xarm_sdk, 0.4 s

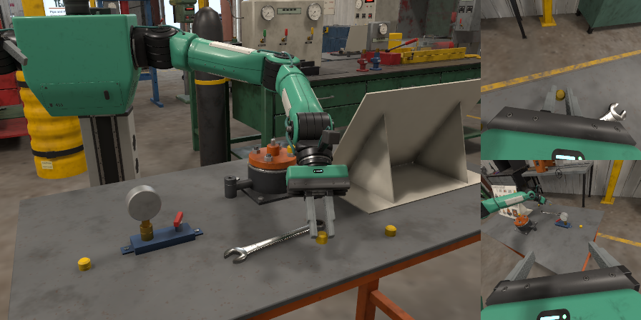R 445 -82 336, 47 71 -53, 82 -58 -4, 110. L 787 570 59, 71 -7 -70, -10 -99 -1, 19. Base. Camera 1394 374 426, -94 8 -35, 9 100 -2
right.set_servo_cartesian([444.8, -81.6, 335.8, -175.5, -57.9, 50.9])
right.set_gripper_position(850)
left.set_servo_cartesian([786.9, 569.7, 58.8, -179.4, -45.7, -6.3])
left.set_gripper_position(147)
base.move(0.0, 0.0, 0.0)

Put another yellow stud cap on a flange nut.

right.set_servo_cartesian([444.3, -81.4, 336.3, -175.5, -57.8, 50.9])
left.set_servo_cartesian([719.3, 553.8, 137.8, -179.9, -45.3, -6.5])
left.set_gripper_position(1)
